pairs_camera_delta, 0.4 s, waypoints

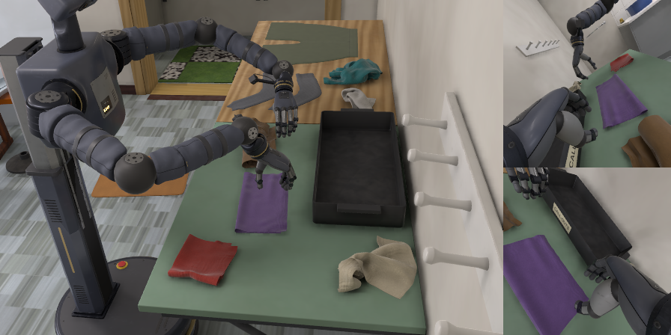R 57 44 1535, -9 82 57, 94 -11 31, 52, tips 15 14 125, 21 80 126, 4 80 126, -13 80 122, -28 83 109. L 94 -116 1769, 1 98 20, 0 -20 98, 34, tips 15 -23 125, 21 -72 126, 4 -72 126, -13 -72 122, -27 -74 109. Base. Camera 1019, -6 -83 -55

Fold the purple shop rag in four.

R: position x=-18 y=-3 z=+52 rotation rx=-0.2 ry=-19.6 rz=-17.9 grip=+1 thumb thumb_x=+0 thumb_y=+0 thumb_z=+0 index index_x=+0 index_y=+0 index_z=+0 middle middle_x=+0 middle_y=+0 middle_z=+0 ring ring_x=+0 ring_y=+0 ring_z=+0 little little_x=+0 little_y=+0 little_z=+0 | L: position x=+0 y=+0 z=+0 grip=+1 thumb thumb_x=+0 thumb_y=+0 thumb_z=+0 index index_x=+0 index_y=+0 index_z=+0 middle middle_x=+0 middle_y=+1 middle_z=+0 ring ring_x=+0 ring_y=+1 ring_z=+0 little little_x=+0 little_y=+1 little_z=+0 | base forward=+0 left=+0 turn_left=+0.0
